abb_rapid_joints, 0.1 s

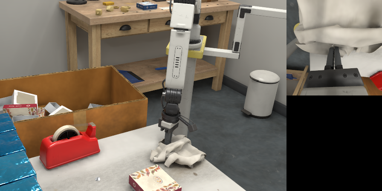R joints -1 62 105 -5 10 -64, 514 2 764, 4 -2 -100, 94 -35 5, 2. Camera 1634 124 1497, -88 -18 -44, -22 97 5
MoveAbsJ [-0.7,62.3,105.2,-5.3,10.0,-63.8], vmax, fine, tool0;
g_MoveTo 2.1;

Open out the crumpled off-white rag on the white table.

MoveAbsJ [-0.6,59.8,106.5,-3.7,11.5,-66.1], vmax, fine, tool0;
g_MoveTo 0.5;
